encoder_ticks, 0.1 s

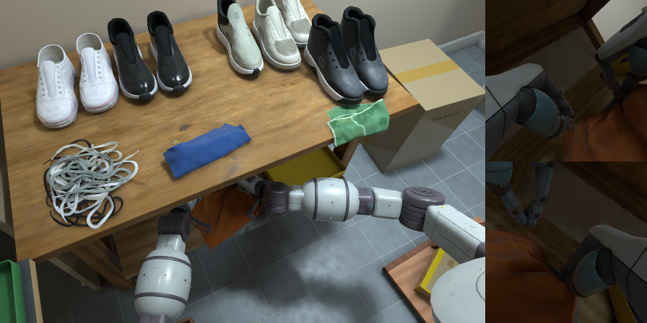R joints 94 21 -73 86 -6 -50 70, 935 79 383, 42 11 -90, 87 22 44, 0, tips 17 61 149, 31 56 152, 5 66 156. L joints 81 45 -47 87 64 -18 -10, 949 216 430, 45 -28 -85, -72 45 -53, 0, tips 21 -50 153, 30 -64 155, 6 -62 154. Torso joints 90. Base. Camera 342 345 1495, 50 -25 -83, -43 -90 1
3115,2292,1217,3025,1985,1484,2844,0,17,61,149,31,56,152,5,66,156,2968,2562,1515,3041,2777,1847,1933,0,21,-50,153,30,-64,155,6,-62,154,90,0,0,2048

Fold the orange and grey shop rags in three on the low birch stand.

3115,2293,1217,3026,1986,1485,2844,0,24,75,144,29,45,147,7,54,150,2996,2551,1489,3007,2825,1855,1890,0,22,-52,152,30,-62,154,6,-63,154,90,0,0,2048
